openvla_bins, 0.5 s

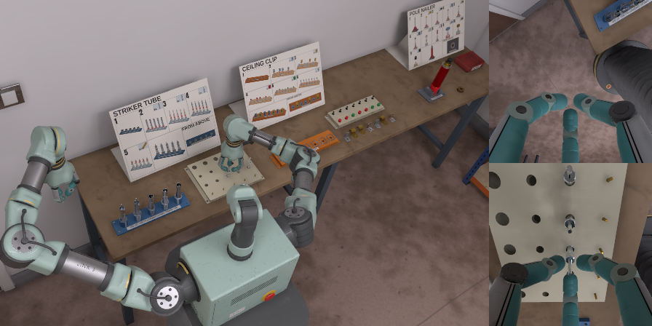R -59 15 2047, -12 62 78, 2 78 -62, 16, tips 0 -16 147, 14 8 147, -14 8 147. L -535 91 1518, -11 62 78, 85 -35 40, 9, tips 0 13 147, 11 -6 146, -11 -6 147. Base. Camera 1687, 11 -62 -78

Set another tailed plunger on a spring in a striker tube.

127 128 127 128 128 128 10 128 132 128 123 125 128 133 126 128 128 128 128 128 128 128 18 128 128 128 128 128 128 128 128 128 128 128 128
